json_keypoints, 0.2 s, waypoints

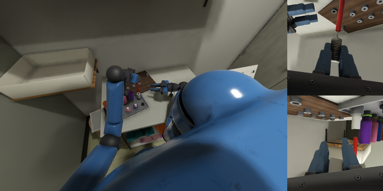R 440 -408 913, 78 52 -34, -60 78 -20, 28. L 479 -298 1044, 31 -66 -68, 90 44 -1, 20. Base. Head -38 52. Camera 89 -47 1460, 48 -38 -79, -62 -78 0
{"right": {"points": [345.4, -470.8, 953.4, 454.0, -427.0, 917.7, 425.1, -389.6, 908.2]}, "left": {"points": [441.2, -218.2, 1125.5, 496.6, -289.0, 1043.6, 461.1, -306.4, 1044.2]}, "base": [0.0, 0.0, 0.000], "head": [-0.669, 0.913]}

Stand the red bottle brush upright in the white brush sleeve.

{"right": {"points": [345.2, -470.0, 953.6, 453.9, -426.3, 917.9, 425.0, -388.9, 908.3]}, "left": {"points": [441.0, -220.8, 1117.9, 493.5, -292.5, 1035.7, 464.9, -306.3, 1035.6]}}
